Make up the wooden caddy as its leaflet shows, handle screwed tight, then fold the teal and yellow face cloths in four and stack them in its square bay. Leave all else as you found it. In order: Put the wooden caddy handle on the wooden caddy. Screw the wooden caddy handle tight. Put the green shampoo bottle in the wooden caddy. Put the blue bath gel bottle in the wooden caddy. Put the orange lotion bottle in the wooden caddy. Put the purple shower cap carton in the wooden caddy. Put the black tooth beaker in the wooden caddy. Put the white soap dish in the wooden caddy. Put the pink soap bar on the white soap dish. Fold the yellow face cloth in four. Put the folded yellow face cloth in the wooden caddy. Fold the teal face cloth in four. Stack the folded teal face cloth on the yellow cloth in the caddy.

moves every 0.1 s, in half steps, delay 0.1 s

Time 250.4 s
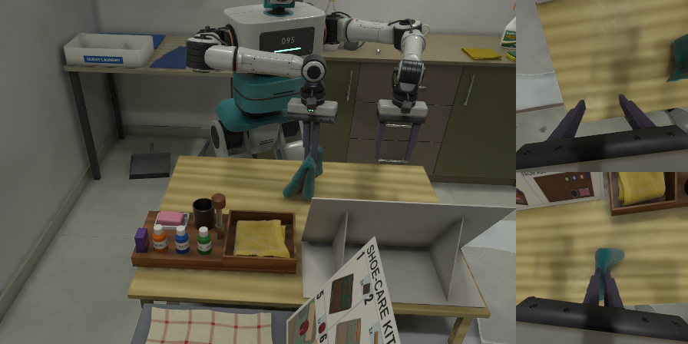C534 R541666519505599491407508535009e462597540 L605674534500600500400500508080e623604607

R462454458490534492500
R458460456490534492500
R456466454490534490500
R454470452490534490500
R452472450490534492500
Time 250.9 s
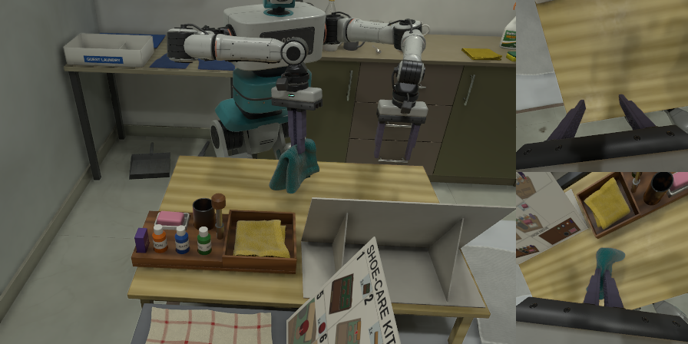C534 R529654507509597479424520562009e450593542 L605674534500600500400500508080e623604607

R450472450490536492500
R450470448488536492500
R452472448488534492500
R454476442488534492500
R458480434490534492500
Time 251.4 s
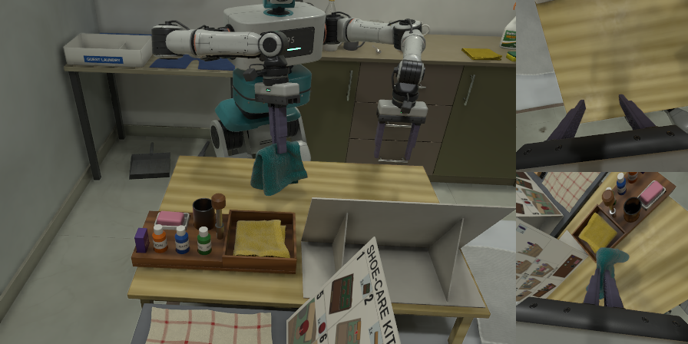C534 R516646493508594467450532580009e442592545 L605674534500600500400500508080e623604607

R464488426490534490500e498496502
R470496420490532492500
R478502416490528494500
R486510416490524494500
R494514420490522494500 L500500500
